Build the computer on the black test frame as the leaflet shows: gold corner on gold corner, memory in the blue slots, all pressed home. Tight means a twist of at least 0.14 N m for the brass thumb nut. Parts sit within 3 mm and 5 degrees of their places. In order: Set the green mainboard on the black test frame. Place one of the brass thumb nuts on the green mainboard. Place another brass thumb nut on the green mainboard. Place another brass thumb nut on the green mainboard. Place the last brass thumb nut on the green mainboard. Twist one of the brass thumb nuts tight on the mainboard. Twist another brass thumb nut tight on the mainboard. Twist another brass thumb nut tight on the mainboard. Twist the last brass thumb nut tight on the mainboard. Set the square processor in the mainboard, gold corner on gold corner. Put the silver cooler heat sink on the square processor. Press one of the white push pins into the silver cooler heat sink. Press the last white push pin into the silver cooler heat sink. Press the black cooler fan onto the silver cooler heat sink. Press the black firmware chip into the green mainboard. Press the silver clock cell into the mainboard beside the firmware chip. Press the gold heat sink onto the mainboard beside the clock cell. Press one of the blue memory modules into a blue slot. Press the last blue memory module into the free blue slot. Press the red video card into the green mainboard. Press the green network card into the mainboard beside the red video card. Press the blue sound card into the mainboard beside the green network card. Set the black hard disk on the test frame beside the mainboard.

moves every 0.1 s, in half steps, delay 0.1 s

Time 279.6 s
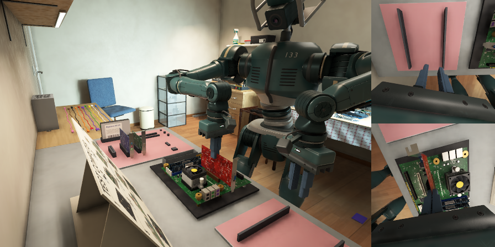C518 R524579411500600500414500449001e492526478 L570578361500600500471500596024e639495364

hold
R500528500499500498500
R500516500
R500506500
R500498500
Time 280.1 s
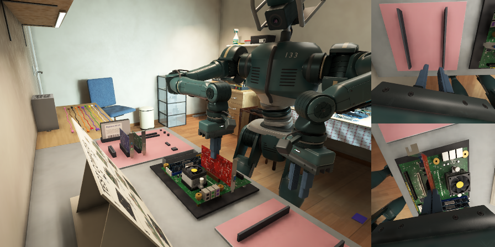C518 R524579411500600500414500449001e492526478 L569578361500600500471500596024e639495364

R500496500
hold
hold
R502498499500500500511
R502500499
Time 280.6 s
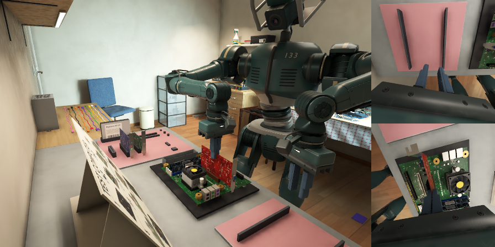C518 R524579411500600500414500449001e491526478 L569578361500600500471500596024e639495364

R500502500
hold
hold
hold
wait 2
R500480500
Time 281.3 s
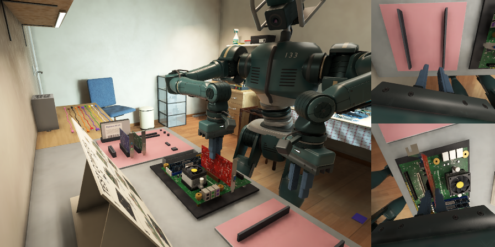C518 R524579411500600500414500449011e491526478 L569578361500600500471500596024e639495364

R500454500500500500506
R498424501
R493414509
R468446537
R442492565
